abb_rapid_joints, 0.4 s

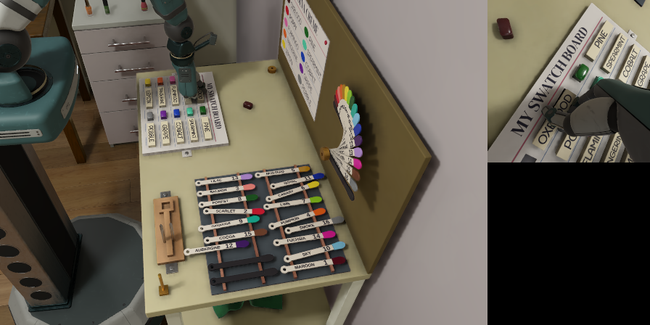R joints -31 43 119 18 127, 423 241 819, 6 60 -80, -8 -79 -60, 0, tips 52 48 116, 21 45 119, 5 40 64. Torso joints 676. Base. Camera 444 -781 1633, 9 66 -75, 99 -12 2
MoveAbsJ [-31.2,43.2,119.2,17.6,126.9], vmax, fine, tool0;
g_MoveTo 0.0;
Set_thumb [51.5,48.3,116.4];
Set_index [20.7,44.9,119.2];
Set_middle [5.0,40.2,63.7];
Set_torso [675.5];
Set_base [0.0,0.0,0.0];

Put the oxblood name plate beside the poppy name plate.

MoveAbsJ [-31.2,43.5,118.9,17.7,126.9], vmax, fine, tool0;
Set_thumb [44.6,51.3,117.3];
Set_index [21.1,46.7,119.9];
Set_base [0.1,0.0,0.0];
